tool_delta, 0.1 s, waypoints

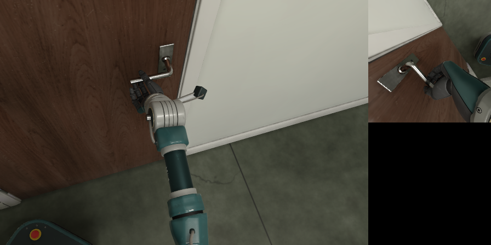R -25 765 479, -47 12 88, 16 99 -5, 11, tips 15 34 124, 21 60 125, 4 60 125, -13 61 122, -28 62 110. Camera 1786, 11 90 41, 99 -12 0

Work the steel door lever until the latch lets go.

R500498506500501500501t500501500i500501500m500501500r500499500l500500500
